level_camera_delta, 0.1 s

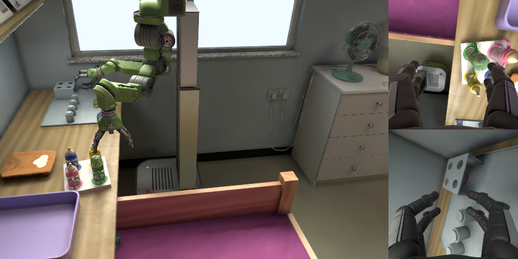R -698 850 1843, -88 47 6, 46 81 35, 54, tips 18 -35 147, 18 35 147, -18 35 147, -18 -35 147. L -318 783 1077, 0 100 0, -97 0 -25, 126, tips 18 74 147, 18 -74 147, -18 -74 147, -18 74 147. Base. Camera 977, 2 54 84, 100 -3 0

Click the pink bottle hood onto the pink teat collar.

R494500501517491506499t500500500i500500500m500500500r500500500 L500500500 B500500500
